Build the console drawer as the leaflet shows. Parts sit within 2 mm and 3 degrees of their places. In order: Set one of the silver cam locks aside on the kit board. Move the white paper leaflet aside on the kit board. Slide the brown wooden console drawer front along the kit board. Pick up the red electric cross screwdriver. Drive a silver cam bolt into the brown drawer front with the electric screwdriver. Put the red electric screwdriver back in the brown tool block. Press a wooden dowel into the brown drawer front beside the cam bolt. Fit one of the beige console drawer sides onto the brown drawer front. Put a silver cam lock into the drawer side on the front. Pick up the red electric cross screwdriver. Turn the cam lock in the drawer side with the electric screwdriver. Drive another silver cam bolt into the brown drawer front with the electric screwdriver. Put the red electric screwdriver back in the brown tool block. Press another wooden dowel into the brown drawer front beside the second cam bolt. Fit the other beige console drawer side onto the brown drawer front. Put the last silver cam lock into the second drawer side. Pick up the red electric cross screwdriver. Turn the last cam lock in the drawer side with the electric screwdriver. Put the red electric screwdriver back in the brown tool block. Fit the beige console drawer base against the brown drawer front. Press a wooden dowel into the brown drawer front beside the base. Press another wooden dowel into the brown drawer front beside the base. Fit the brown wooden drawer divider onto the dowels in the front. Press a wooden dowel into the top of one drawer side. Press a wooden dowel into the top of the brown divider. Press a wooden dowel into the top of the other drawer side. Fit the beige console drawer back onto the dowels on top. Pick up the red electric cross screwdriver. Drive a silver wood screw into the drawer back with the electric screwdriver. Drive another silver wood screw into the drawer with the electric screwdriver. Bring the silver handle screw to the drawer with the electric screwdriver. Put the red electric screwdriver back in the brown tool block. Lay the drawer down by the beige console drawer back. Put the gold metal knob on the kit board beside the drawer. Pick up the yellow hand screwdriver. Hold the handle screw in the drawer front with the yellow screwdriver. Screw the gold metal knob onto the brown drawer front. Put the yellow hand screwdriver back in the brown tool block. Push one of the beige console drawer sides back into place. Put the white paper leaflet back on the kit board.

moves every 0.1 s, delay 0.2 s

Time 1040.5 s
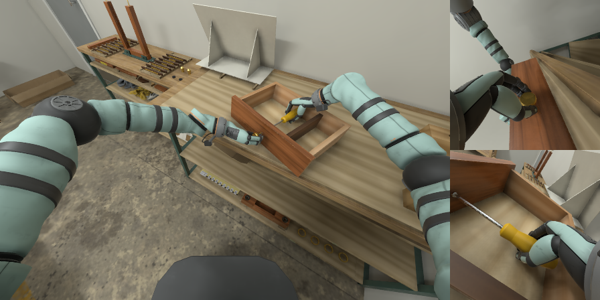C553 R562609370482597487444500583000t512533603i517545604m504541603e603572287 L524603344576544547440519578020t513477604i520442605m505446605e426549306 E500542

L500497498515500511500
L501497498515500511500
L501497498516500511500
L501497499516500511500
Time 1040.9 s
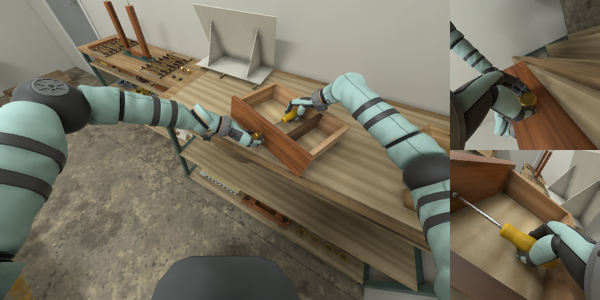C553 R562609370482597487444500583000t512533603i517545604m504541603e603572287 L524603344569544558439491579020t513477604i520442605m505446605e427541306 E500542

L501498499516500511500
L501498498516500512500
L501498498516500512500
L501497499515500511500
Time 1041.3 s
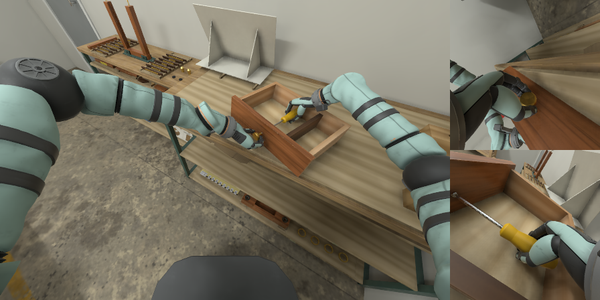C553 R562609370482597487444500583000t512533603i517545604m504541603e603572287 L524602344563541566442467575020t513477604i520442605m505446605e429535305 E500542

L501498498515500511500
L500498499516500511500
L501498499516500511500
L501498498516500511500
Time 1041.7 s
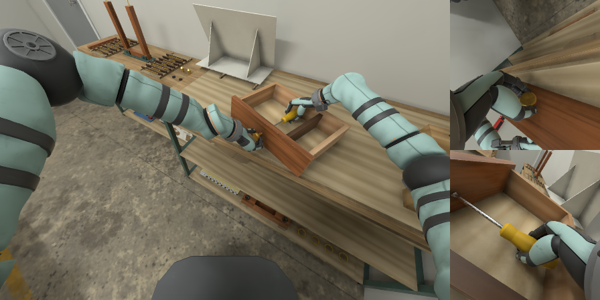C553 R562609370482597487444500583000t512533603i517545604m504541603e603572287 L525602343556535575450442564020t513477604i520442605m505446605e436527304 E500542

L501498499516500511500e526487495
L501498499516500511500
L501498498516500511500
L501498498516500512500e528492492
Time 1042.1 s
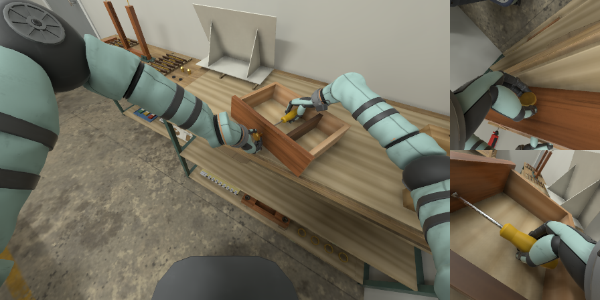C553 R562609371482597487444501583000t512533603i517545604m504541603e602572287 L525602343552525582462422549020t513477604i520442605m505446605e445520302 E500542

L500498499516500512500
L500498499516500511500
L501498499515500510500
L501498499510500506500
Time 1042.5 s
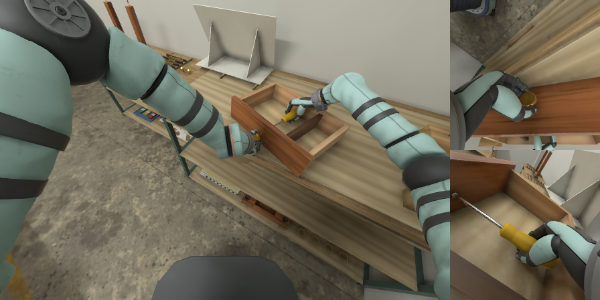C553 R562609371482597487444500583000t512533603i517545604m504541603e602572287 L525602343548514586476407529020t513477604i520442605m505446605e456516298 E500542

hold
hold
L499497499
L498497498
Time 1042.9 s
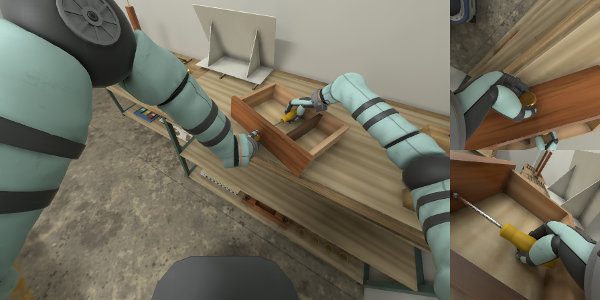C553 R562609371482597487444500583000t512533603i517545604m504541603e602572287 L525602343547507588485402515020t513477604i520442605m505446605e463516296 E500542

L498498498t503480494
L497498497
hold
L497498498
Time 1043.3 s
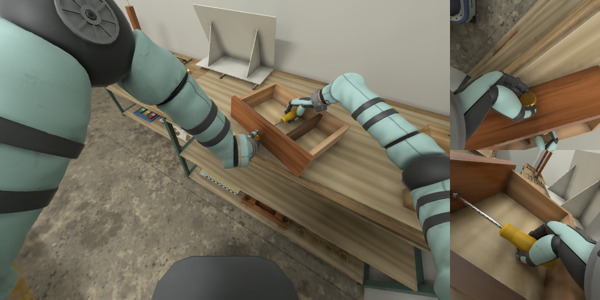C553 R561609370482598487444500583000t512533603i517545604m504541603e602572287 L524602343548506588485402515020t512477604i520442605m505446605e462515296 E500542

Rt502513496
L498498498
L498498498
Lt504481493
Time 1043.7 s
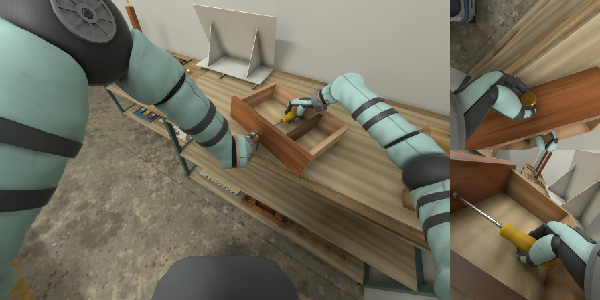C553 R561609371482598487444500583000t512533603i517545604m504541603e602572287 L524602342548506588485402515020t512477604i520442605m505446605e462515296 E500542

hold
hold
L499498499494500496500
L499497499487500491500
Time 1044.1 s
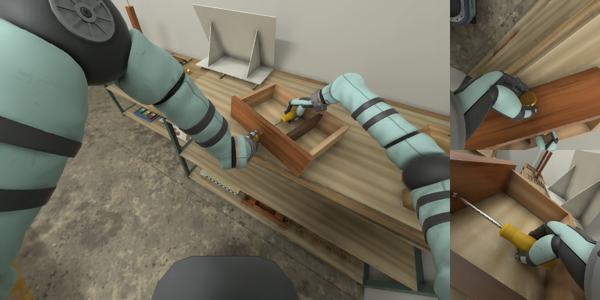C553 R561609371482598487444500583000t512532604i517545604m504541603e602572287 L524602342548506588485402515020t513477604i520442605m505446605e462515296 E500542

L498497500485500489500
L498498500485500489500
R498498498 L498498500485500490500
L498497500486500490500
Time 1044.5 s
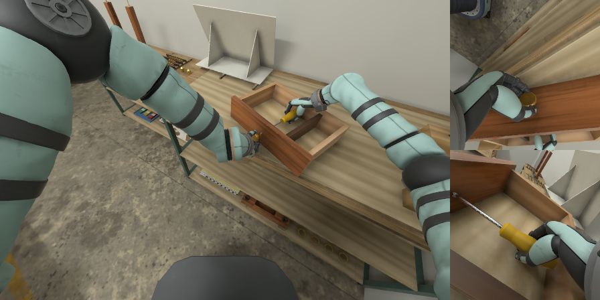C553 R561609371482598487444500583000t512532604i517545604m504541603e602572287 L524602342548515586475408530020t513477604i520442605m505446605e454516299 E500542

L499497500486500489500
L498498500485500489500
L498498500485500489500
L498497499486501489500
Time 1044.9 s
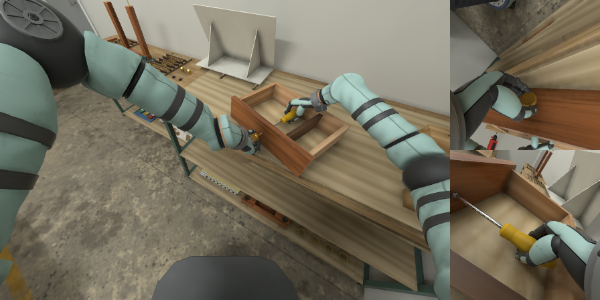C553 R561609370482598487444500583000t512532604i517545604m504541603e602572287 L523602343551526582461422549020t513477604i520442605m505446605e443520302 E500542

R498497498 L498497500486501489500
L498498500486500490500
Rt503515495 L498498500492500494500
hold
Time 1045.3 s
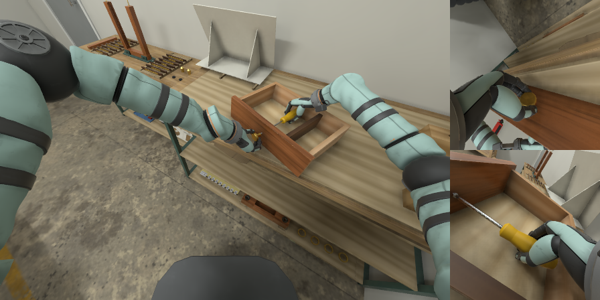C553 R561609370482598487444500583000t512532604i517545604m504541603e602572287 L523602343557535575450442565020t513477604i520442605m505446605e434527304 E500542

L499498498500500499500
hold
hold
R498498498 L499499499499498502500
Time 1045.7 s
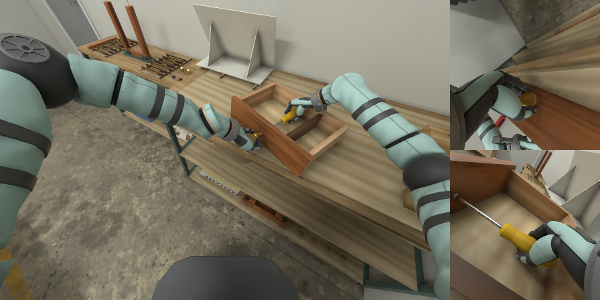C553 R561609370482597487444500583000t512532604i517545604m504541603e602572287 L523602343559537572447450569020t513477604i520442605m505446605e432529304 E500542

L499499499497496504500
L500498498497496504500
L500498498497496504500
L500498498496495504500
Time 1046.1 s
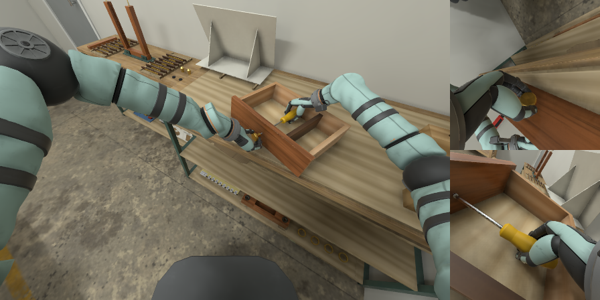C553 R561609370482597487444500583000t511532604i517545604m504541603e603572287 L523602343555540573447450568020t513477604i520442605m505446605e434527304 E500542

L499498499497496504500
L499498499498498503500
hold
hold
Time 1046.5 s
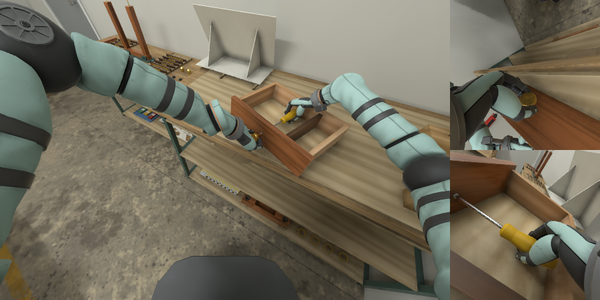C553 R561609370482597487444500583000t511532604i517545604m504541603e602572287 L523603343548547574445450567020t513477604i520442605m505446605e440521302 E500542

hold
L498498499495499496500
L498498499489499491500
L498498499486500489500
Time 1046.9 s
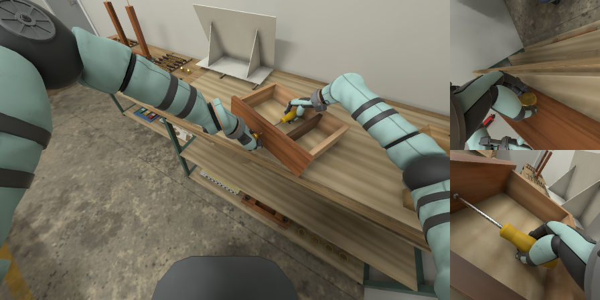C553 R561609370482597487444500583000t511532604i517545604m504541603e602572287 L523603343547548574446450568020t513477604i520442605m505446605e442520302 E500542

L497498500486501490500
L498498500486500490500
L498498500486500489500
L498499500486500489500
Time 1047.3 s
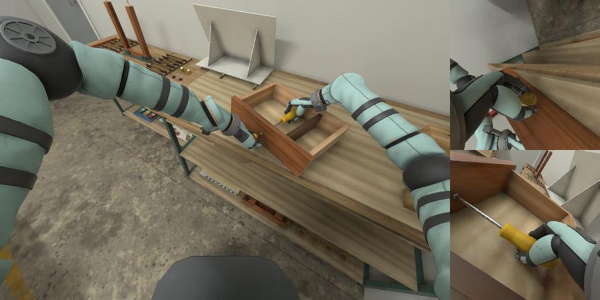C553 R561609370482597487444500583000t511532604i517545604m504541603e603572287 L523603343555556562439475576020t513477604i520442605m505446605e435527304 E500542

L498499500486500490500
L498499499487500490500
L498498499488500490500
L498498499492500494500
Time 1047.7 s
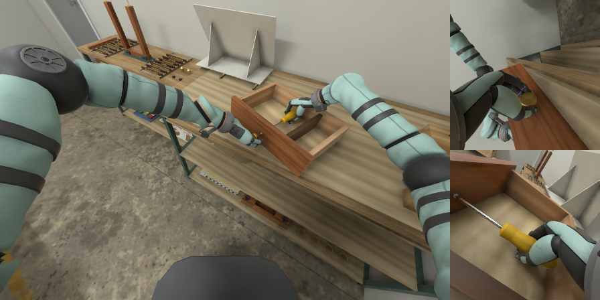C553 R561609370482597487444500583000t511532604i517545604m504541603e603572287 L523603343563559551437499578020t513477604i520442605m505446605e433533305 E500542

hold
L499498499500500499500
Rt504515495 L499498498
hold
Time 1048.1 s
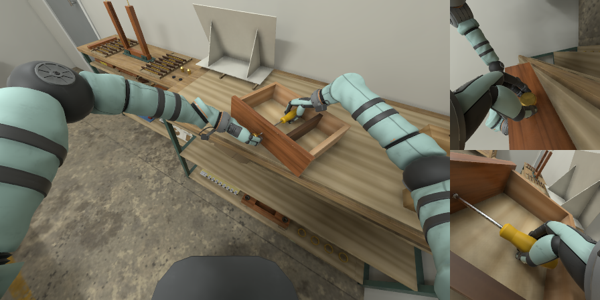C553 R561609370482597487444500583000t511532604i517545604m504541603e603572287 L523603343568558544438514577020t513477604i520442605m505446605e431538306 E500542

L499498499499500499500
L499498499494500496500
L499499499489500492500
L498499500486500489500
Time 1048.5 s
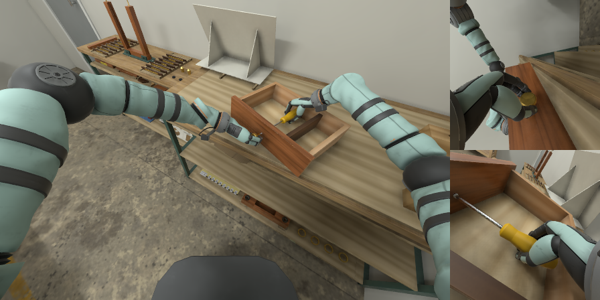C553 R561609370482597487444500583000t512532604i517545604m504541603e603572287 L523603343569558544438515577020t513477604i520442605m505446605e431538306 E500542

L498499500485500489500
L498499500485500489500
L499499500486500489500
L499499499486500489500
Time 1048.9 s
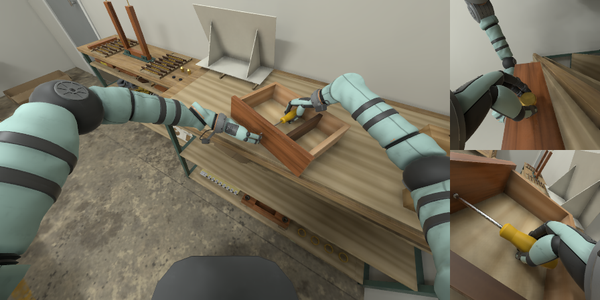C553 R561609370482597487444500583000t512532604i517545604m504541603e603572287 L523603343578555531443542571020t513477604i520442605m505446605e431549306 E500542

L499499499486500489500
L499500499486499490500
L499500499488499491500
L499499499493500494500
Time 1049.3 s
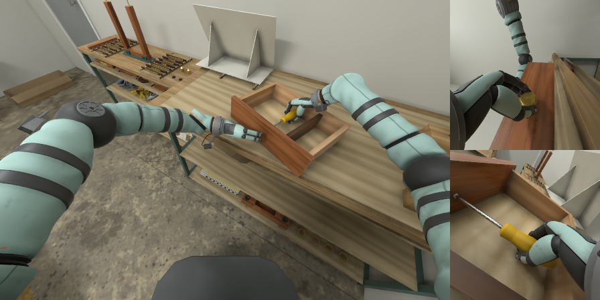C553 R561609370482597487444500583000t512532604i517545604m504541603e603572287 L523603343585548520450562560020t513477604i520442605m505446605e432556306 E500542

L500498499
hold
L500498499
L500498499
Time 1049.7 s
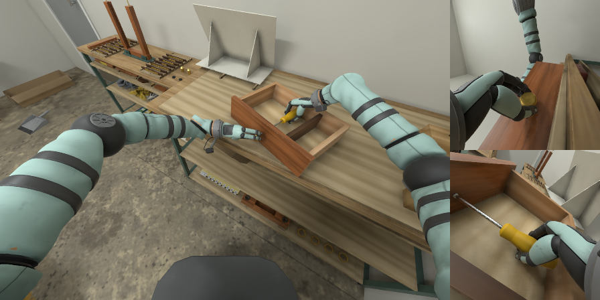C553 R561609370482597487444500583000t512532604i517545604m504541603e603572287 L524604343589543515456573552020t513477604i520442605m505446605e434561306 E500542

hold
L499498499
hold
L500498499
